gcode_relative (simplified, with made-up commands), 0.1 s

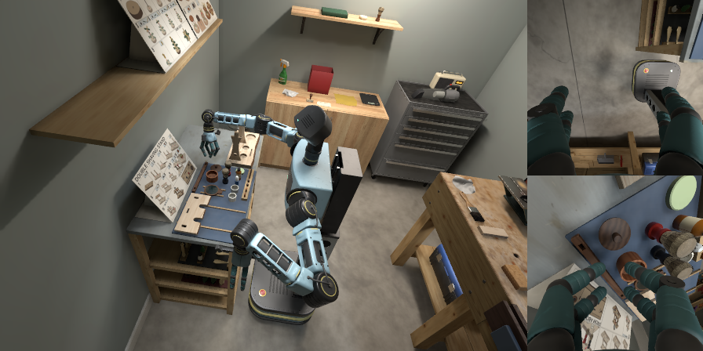R 571 -309 125, -11 32 -94, -87 42 25, 22, tips 18 -19 131, 19 19 131, -19 19 131, -19 -19 131. L 263 420 218, 0 0 -100, 0 -100 0, 112, tips 19 66 131, 19 -66 131, -19 -66 131, -19 66 131. Base. Camera 218 936 1155, 2 -74 -67, -99 -12 11

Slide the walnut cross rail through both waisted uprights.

T1 G91 G1 X7.3 Y-2.4 Z-11.1 A-3.0 B-2.3 C5.6 S22.1
